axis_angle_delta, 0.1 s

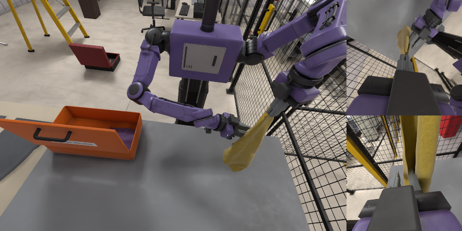R 456 216 1111, -8 94 -34, 100 8 0, 26. L 493 223 1287, 0 0 -100, -91 -42 0, 2. Base. Camera 858 -63 1657, -62 -5 -78, -14 99 4

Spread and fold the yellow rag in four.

right position: 0.1 -0.2 -1.4; rotation: 0.26 0.18 0.95 1.6
left position: 0.0 0.0 0.0; rotation: 0.05 0.11 0.99 0.1; gripper: 0.0
base: 0.0 0.0 0.0
